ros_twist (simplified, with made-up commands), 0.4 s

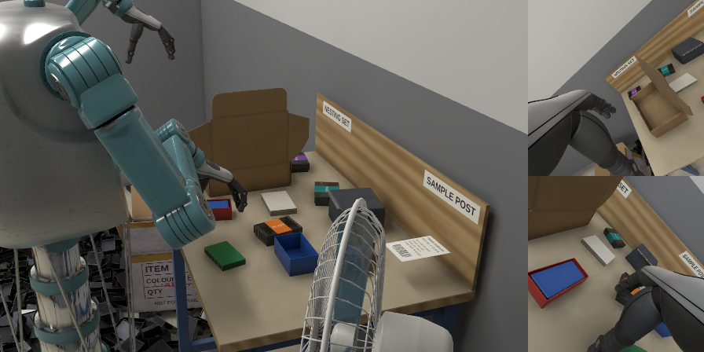R 367 -88 74, 0 -1 -100, 96 -29 0, 94, tips 15 -8 124, 21 101 126, 4 101 125. L 383 273 373, 0 0 -100, -99 14 0, 96, tips 15 12 123, 21 -106 124, 4 -106 125. Base. Camera -270 -1186 713, 53 75 -40, 82 -58 0

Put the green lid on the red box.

right_twist: {linear: {x: -0.088, y: -0.197, z: -0.038}, angular: {x: 0.02, y: 0.00, z: 0.42}}
right_gripper: {position: 0.094}
right_thumb: {thumb_x: 0.000, thumb_y: 0.000, thumb_z: 0.000}
right_index: {index_x: 0.000, index_y: 0.000, index_z: 0.000}
right_middle: {middle_x: 0.000, middle_y: 0.000, middle_z: 0.000}
left_twist: {linear: {x: 0.000, y: 0.000, z: 0.000}, angular: {x: 0.00, y: 0.00, z: 0.00}}
left_gripper: {position: 0.096}
left_thumb: {thumb_x: 0.000, thumb_y: 0.000, thumb_z: 0.000}
left_index: {index_x: 0.000, index_y: 0.000, index_z: 0.000}
left_middle: {middle_x: 0.000, middle_y: 0.000, middle_z: 0.000}
cmd_vel: {linear: {x: 0.000, y: 0.000}, angular: {z: 0.000}}
